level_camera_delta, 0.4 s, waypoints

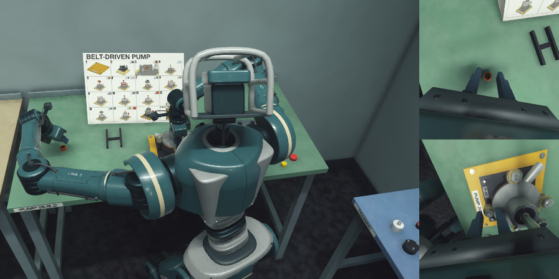R -53 982 1025, 0 100 -1, -25 1 97, 27. L -514 1026 1064, 15 86 48, 96 0 -30, 34. Base. Camera 1082, 5 68 73, 100 -7 0

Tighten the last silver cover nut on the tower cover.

R500500500500399501500 L500500500500500500500 B500500500
